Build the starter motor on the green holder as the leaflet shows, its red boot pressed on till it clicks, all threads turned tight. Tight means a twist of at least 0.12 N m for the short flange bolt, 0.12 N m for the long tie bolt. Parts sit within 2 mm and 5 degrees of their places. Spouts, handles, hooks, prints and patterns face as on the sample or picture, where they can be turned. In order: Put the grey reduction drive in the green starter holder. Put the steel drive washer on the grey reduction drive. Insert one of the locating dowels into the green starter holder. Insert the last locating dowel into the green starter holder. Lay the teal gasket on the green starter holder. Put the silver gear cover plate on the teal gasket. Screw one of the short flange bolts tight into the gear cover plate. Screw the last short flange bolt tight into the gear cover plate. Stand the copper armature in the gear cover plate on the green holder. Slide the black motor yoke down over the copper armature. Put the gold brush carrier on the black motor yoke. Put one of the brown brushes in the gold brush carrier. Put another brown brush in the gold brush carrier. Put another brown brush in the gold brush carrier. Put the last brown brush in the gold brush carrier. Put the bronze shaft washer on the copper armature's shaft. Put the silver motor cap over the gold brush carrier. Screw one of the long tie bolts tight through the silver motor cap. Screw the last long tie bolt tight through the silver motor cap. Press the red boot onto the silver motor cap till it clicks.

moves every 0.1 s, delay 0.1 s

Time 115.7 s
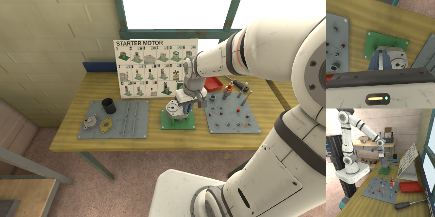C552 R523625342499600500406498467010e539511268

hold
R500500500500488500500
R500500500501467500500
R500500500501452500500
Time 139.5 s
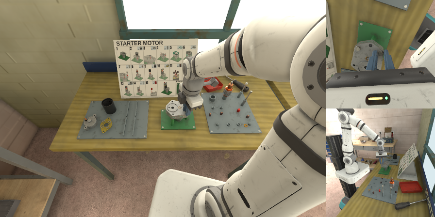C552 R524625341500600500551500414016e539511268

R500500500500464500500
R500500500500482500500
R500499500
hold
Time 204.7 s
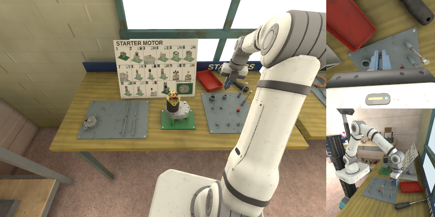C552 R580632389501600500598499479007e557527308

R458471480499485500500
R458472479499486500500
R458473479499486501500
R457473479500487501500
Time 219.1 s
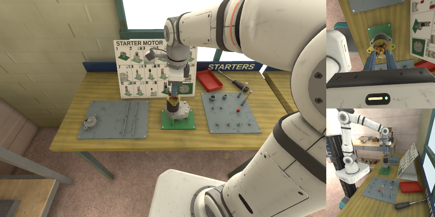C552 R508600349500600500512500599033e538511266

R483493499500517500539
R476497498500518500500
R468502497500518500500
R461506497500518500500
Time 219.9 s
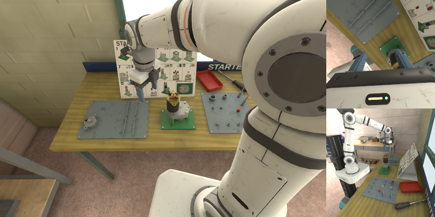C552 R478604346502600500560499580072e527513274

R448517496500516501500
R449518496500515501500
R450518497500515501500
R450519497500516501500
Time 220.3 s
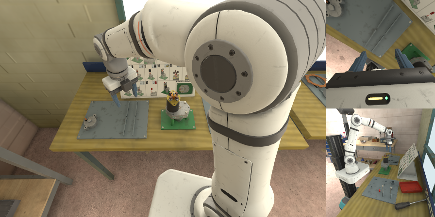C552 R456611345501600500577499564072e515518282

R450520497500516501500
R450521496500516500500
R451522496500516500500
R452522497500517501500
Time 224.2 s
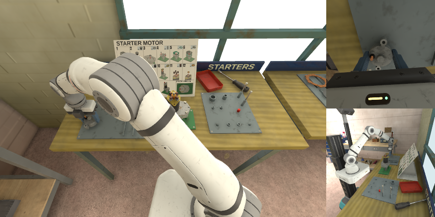C552 R415641342500600500600500500056e485538294

R543467503500496499500
R545468503500496500500
R546470503500496500500
R547471503500496499500
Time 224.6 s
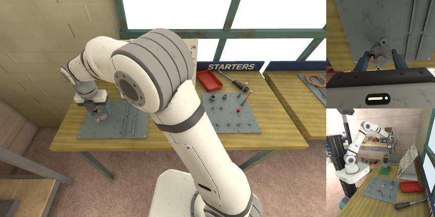C552 R433627343500600500600500506056e500526289

R548471504500497499500
R548472504500497499500
R549473504500497499500
R549474503500497499500
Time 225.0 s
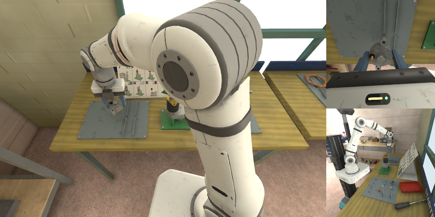C552 R453615345501600500599499511056e515518283

R549475504500497500500
R549475504500497500500
R550476504499497499500
R551477504500497499500
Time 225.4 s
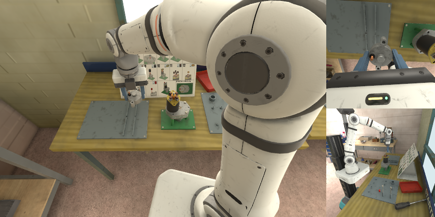C552 R475604346500600500599500516056e528513274

R551480504500497499500
R551482504500496499500
R549488504500495499500
R544494504500495499500
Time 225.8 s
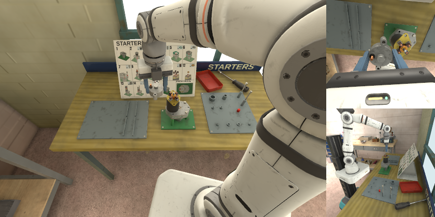C552 R497596348501600500598499521056e536511267

R531503503500496499500
R518510502500496499500
R508510501
R503505501500499500500
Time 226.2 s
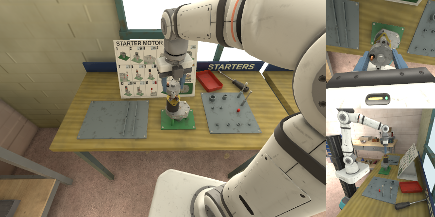C552 R508598349502600499596499527056e538511265

hold
hold
hold
R500503500
R500506500
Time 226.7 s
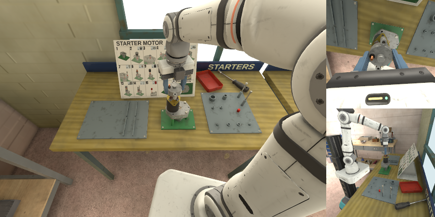C552 R509599349501600500596499528056e538511266

R500508500501500501500
R500510500
R500512500500500500500
R500513500
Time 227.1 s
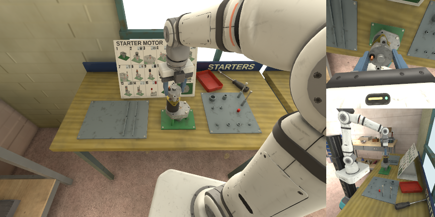C552 R509603349501600500596499528056e537511267

R500512500
R500509500
R500505500
hold
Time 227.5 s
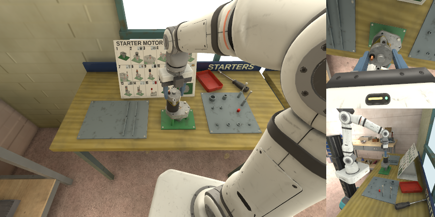C552 R509608349501600500596499528056e537511269

R500501500
hold
hold
R500500500
R500500500500500500510
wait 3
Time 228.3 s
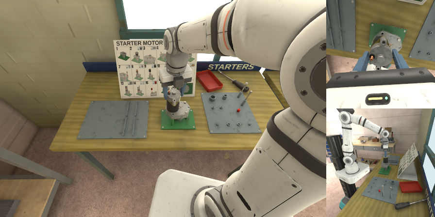C552 R509608349501600500596499528066e537511269

hold
hold
R500494500
R500486500
R500478499
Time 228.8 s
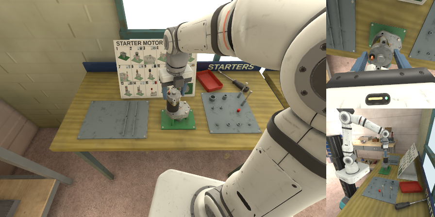C552 R509606349501600500596499528066e537511267

R502474500500499500460
R514477505500495500460
R528482511500490500460
R541491516500488500500
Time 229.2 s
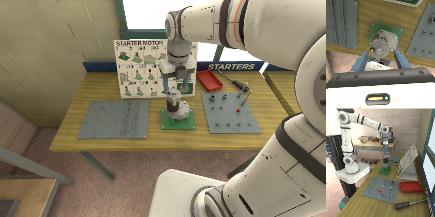C552 R513596351501600500595499533061e539510265

R549499519500490499467
R552504520500492499500
R552506520500492500500
R552508520500493500500
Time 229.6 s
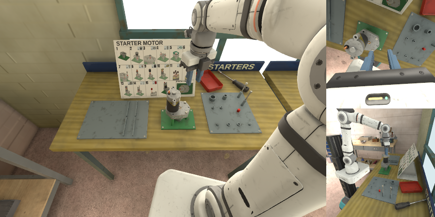C552 R533596358500600500589500546025e541511270

R552509521500494499500
R552511520500494499500
R551511520501493499500
R551512520501493499500
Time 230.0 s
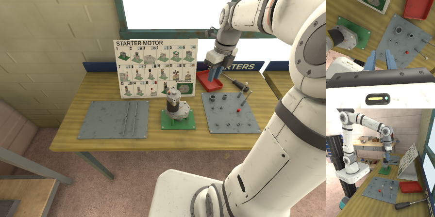C552 R555600367500600499584501555023e546513280

R551514520500494499500
R551515520500494499500
R551515520500493499500
R550516519500493499500
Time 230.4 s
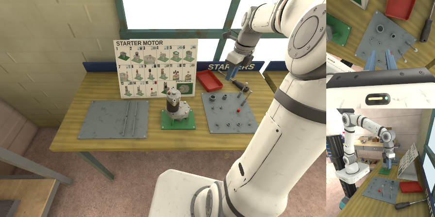C552 R577605375500600499578500563023e554518292

R549518519500493500500
R545519517501492500500
R538519515501491499500
R527517511500491499500
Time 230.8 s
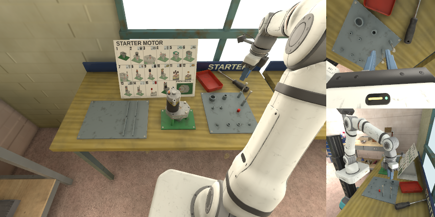C552 R597613383500600499570501571023e564525303

R517516507500492500500
R508511503
R502505500
R500501500500500499500
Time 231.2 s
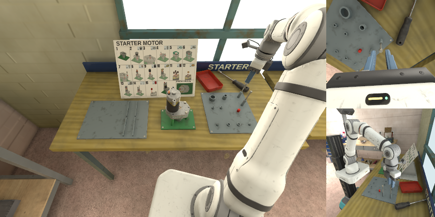C552 R604619386500600499563501577023e567528306

R500500500
hold
hold
R499501499500496500500
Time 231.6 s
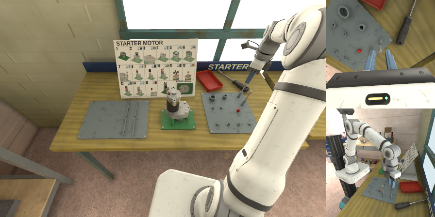C552 R604619386501600499563500577023e567528306

R500503500500491500500
R500504500500489500500
R500505500500489500500
R500507499500493500500
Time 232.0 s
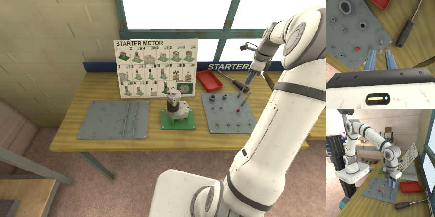C552 R604621386501600499551500586023e567529307

R500508500
R500505500
hold
hold
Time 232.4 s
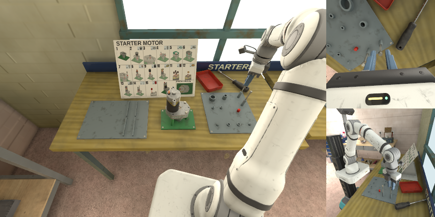C552 R604623386501600499549500587023e567529307

R500500500500499500477
hold
hold
hold
hold
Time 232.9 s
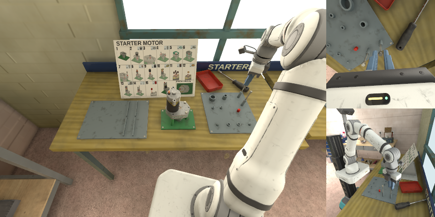C552 R604623386501600499549500587009e567529307

hold
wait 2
R500495500
R500489499
R500482499
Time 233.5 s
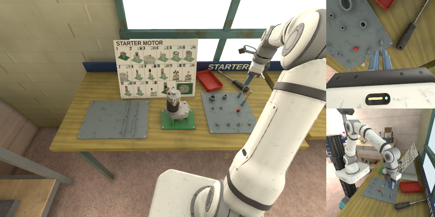C552 R604622386501600499549501587009e567529306

R500477500
R500477500
R499480500500499501500
R498484499500493500500
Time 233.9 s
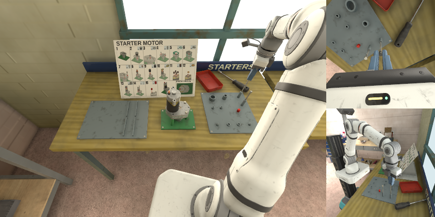C552 R604613386500600499549500587009e566527304

R496488498500486500500
R491489498500482500500
R487488497500482500500
R483487495500482500500
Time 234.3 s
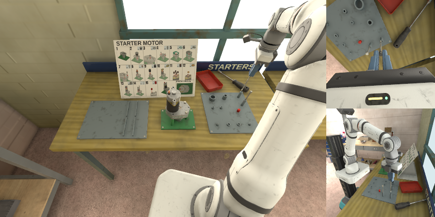C552 R601608385500600499530501596009e564525302

R479485493500482500500
R476485492500481500500
R472484492500481500500
R469484491500482501500
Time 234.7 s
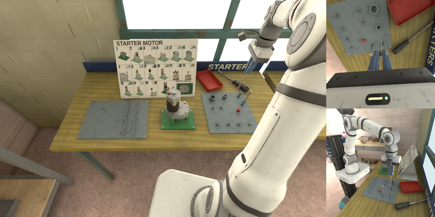C552 R592601382501600500502500600009e558521296

R467483490500482501500
R465483490500482500500
R463482489500482500500
R461482489500481500500
